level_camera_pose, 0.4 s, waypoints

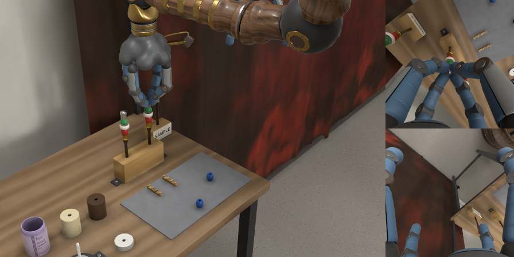R 185 575 1403, 0 100 0, -73 0 -68, 195, tips 0 -110 179, 109 0 179, 0 109 179, -109 0 179. L -112 654 1136, 0 100 0, 89 0 -46, 8, tips 0 13 176, 15 0 177, 0 -14 178, -13 0 177. Camera 852, 0 55 84, 100 0 0
R546644601500600500427500432195t500500500i500500500m500500500r500500500 L472663534500600500589500454008t500500500i500500500m500500500r500500500

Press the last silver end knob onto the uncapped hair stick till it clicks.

R547644601500600500427500432195 L472661534500600500589500454000t500471478i455499460m501545461r545499460
